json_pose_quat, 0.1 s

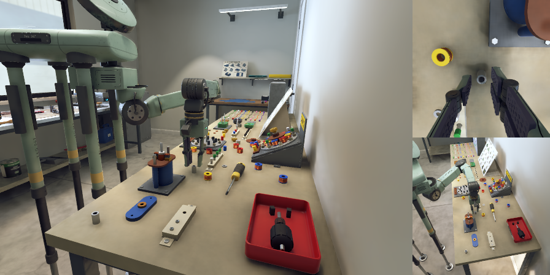R 491 -234 46, -1 0 -100, -94 34 1, 30. Base. Camera 509 -975 331, 3 96 -26, 100 -3 1
{"arm": {"position": [0.491, -0.234, 0.046], "rotation": [0.002, 0.576, -0.817, -0.002], "gripper": 0.030}, "base": [0.000, 0.000, 0.000]}

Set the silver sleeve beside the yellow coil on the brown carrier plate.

{"arm": {"position": [0.491, -0.234, 0.029]}}
